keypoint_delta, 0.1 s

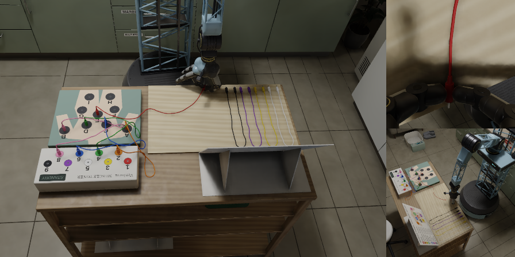R 119 1166 1121, -1 100 0, -90 -1 44, 6, tips 0 -17 158, 30 123 158, 0 12 160, -30 124 157. Base. Camera 1970, 5 80 60, 100 -6 0

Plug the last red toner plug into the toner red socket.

R500498500495500503506500497t500504498i500493506m500494497r500492506 B500500500
